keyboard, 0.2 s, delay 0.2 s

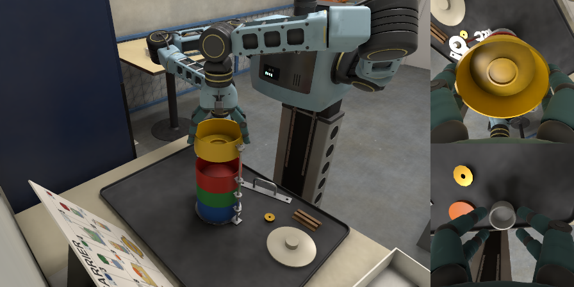R 15 575 850, 0 100 0, -62 0 78, 40, tips 19 -28 131, 19 28 131, -19 29 131, -19 -28 131. L 7 380 622, 0 100 0, -100 0 1, 112, tips 19 66 130, 19 -66 130, -19 -66 130, -19 67 130. Base. Camera 629, 0 55 84, 100 0 0

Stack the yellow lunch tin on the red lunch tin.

L> f15 x10 thumb -1 3 -1 index 0 -5 0 middle 0 -4 0 ring 0 4 0
